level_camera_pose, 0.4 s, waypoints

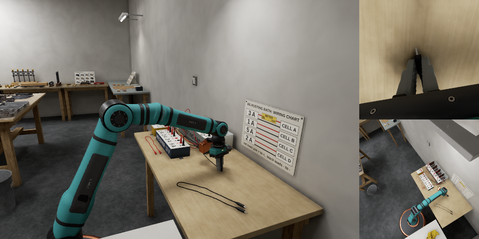R 234 599 1086, 9 99 -11, -77 0 -64, 11. Camera 619, 0 28 96, 100 -1 0
R558650521509599489423500436011

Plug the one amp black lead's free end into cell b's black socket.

R556634526514598487418504442000
